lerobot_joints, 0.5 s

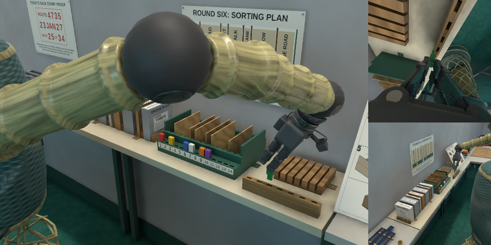R joints 125 41 38 86 -29 -73 -105, 776 -283 111, -26 42 -87, -86 -51 1, 11. Torso joints 509. Base. Camera 294 -976 585, 30 87 -40, 94 -34 -3
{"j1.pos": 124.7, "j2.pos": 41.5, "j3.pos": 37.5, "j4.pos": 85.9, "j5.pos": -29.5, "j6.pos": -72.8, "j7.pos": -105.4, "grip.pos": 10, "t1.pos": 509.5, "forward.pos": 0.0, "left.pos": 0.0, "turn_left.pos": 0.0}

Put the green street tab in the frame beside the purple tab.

{"j1.pos": 127.2, "j2.pos": 38.2, "j3.pos": 38.5, "j4.pos": 97.0, "j5.pos": -28.0, "j6.pos": -63.6, "j7.pos": -97.5, "grip.pos": 0, "t1.pos": 509.5, "forward.pos": -0.1, "left.pos": 0.0, "turn_left.pos": 0.0}
